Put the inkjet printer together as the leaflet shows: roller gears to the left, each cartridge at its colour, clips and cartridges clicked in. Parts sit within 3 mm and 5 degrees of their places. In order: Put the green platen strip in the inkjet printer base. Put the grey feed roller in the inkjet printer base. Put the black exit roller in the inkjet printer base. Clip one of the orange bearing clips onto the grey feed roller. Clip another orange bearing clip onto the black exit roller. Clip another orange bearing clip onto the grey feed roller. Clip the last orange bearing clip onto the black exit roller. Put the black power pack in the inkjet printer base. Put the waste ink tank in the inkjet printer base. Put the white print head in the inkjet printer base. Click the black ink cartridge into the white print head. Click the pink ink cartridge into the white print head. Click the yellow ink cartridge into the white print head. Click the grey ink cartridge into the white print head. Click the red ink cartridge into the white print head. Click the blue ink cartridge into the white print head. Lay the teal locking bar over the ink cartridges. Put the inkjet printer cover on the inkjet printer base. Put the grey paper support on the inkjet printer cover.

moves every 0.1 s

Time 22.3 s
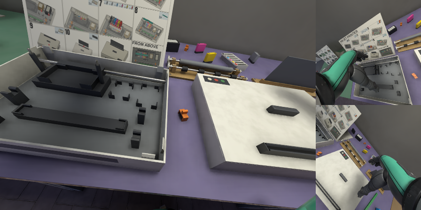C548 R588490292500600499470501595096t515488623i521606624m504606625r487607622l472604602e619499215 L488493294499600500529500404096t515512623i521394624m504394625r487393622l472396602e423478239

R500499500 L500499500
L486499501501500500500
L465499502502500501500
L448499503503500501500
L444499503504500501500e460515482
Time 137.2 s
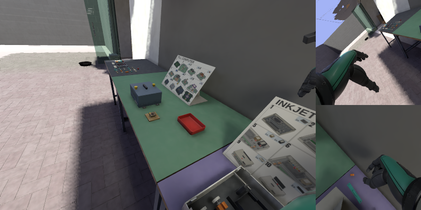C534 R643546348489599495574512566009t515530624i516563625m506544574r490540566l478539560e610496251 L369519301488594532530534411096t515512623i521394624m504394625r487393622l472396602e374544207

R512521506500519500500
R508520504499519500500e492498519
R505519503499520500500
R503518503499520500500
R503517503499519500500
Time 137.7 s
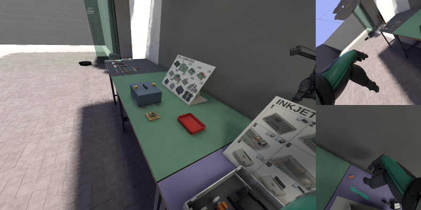C534 R648557350487599497593513536009t515530624i516563625m506544574r490540566l478539560e606495261 L369519301488594532530534411096t515512623i521394624m504394625r487393622l472396602e374543207

R504519502500519501500
R503520502500519501500
R502522502499519501500
R502524501499519501500e495508521
R501527501499519501500e495510521
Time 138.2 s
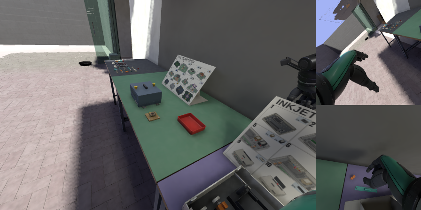C534 R649568352485599501599515502009t515530624i516563625m506544574r490540566l478539560e604499270 L369519301488594532530534411096t515512623i521394624m504394625r487393622l472396602e374544207

R500530500500519501500e496512521
R500538499500519501500
R499543499500519501500
R499539499500515501500
R499530499500510501500
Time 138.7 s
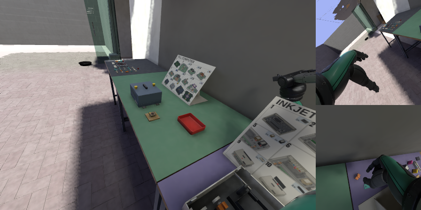C534 R649588351485599505594516470009t515530624i516563625m506544574r490540566l478539560e603507280 L369519301488594532530534411096t515512623i521394624m504394625r487393622l472396602e374543207

R499516499500505500500
R500505499500502500500
hold
R500498500
hold
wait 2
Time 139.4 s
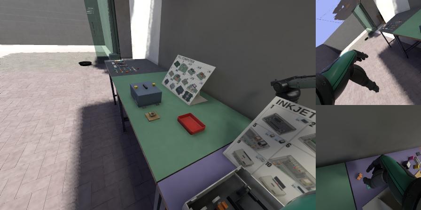C534 R648592351484599506592517466009t515530624i516563625m506544574r490540566l478539560e603510282 L369519301488594532530534411096t515512623i521394624m504394625r487393622l472396602e374544207

R499498501
hold
hold
hold
R499522500
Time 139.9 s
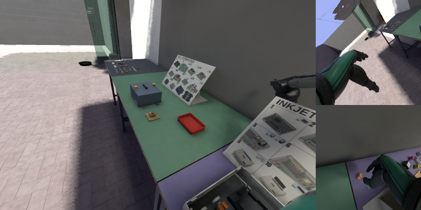C534 R648592352485599506592517466009t515530624i516563625m506544574r490540566l478539560e603510282 L369519301488594532530534411096t515512623i521394624m504394625r487393622l472396602e374544207

R497542500499500501500e500521513
R498538500e499519512
R499517501500500501500
R500503500
hold
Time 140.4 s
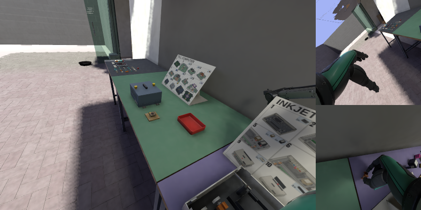C534 R647605352483598505592518465009t515530624i516563625m506544574r490540566l478539560e603516286 L369519301488594532530534411096t515512623i521394624m504394625r487393622l472396602e374543207

hold
Rt500503500i500498500
Rt500505500i500496500
Rt500505500
Rt500505500i500496500
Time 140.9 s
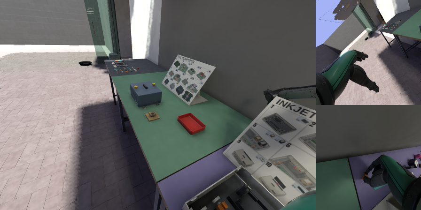C534 R647605352483598505592518465005t515533625i516561626m506544574r490540566l478539560e603516286 L369519301488594532530534411096t515512623i521394624m504394625r487393622l472396602e374543207

Rt500503499i500497499
Rt501507498i501493498m500500498r500500498l501501498
Rt501511496i502489496m500500497r500500497
Rm500500497l501501497
Rt501511497i502490497m500500497r500500497
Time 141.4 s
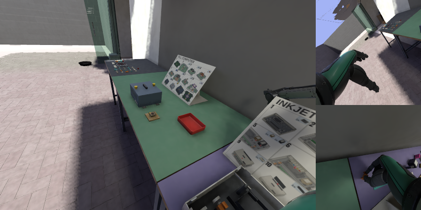C534 R647605352483598505592518466000t515536624i516558625m506544572r490540564l479540557e603516286 L369519301488594532530534411096t515512623i521394624m504394625r487393622l472396602e374544207

Rm500500497r500500497l500500498
Rm500500497r500500497l500500498
Ri501489496m500500497r500500497l500500498
hold
Rt500511496m500500497r500501497l500501498
